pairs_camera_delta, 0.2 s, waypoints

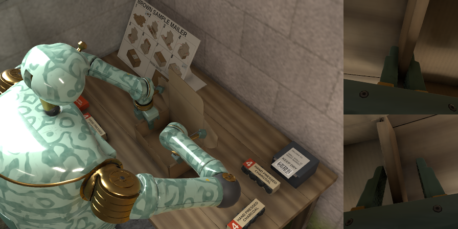R 77 172 1517, 34 48 81, 58 56 -58, 44. L -85 41 1631, 10 63 77, 56 60 -57, 9. Base. Camera 1283, -4 -67 -74

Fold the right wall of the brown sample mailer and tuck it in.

R: position x=+0 y=+0 z=+0 rotation rx=-0.6 ry=+0.0 rz=+0.0 grip=+3 | L: position x=-1 y=+0 z=+1 rotation rx=-0.1 ry=+0.0 rz=-0.1 grip=-9 | base forward=+0 left=+0 turn_left=+0.0
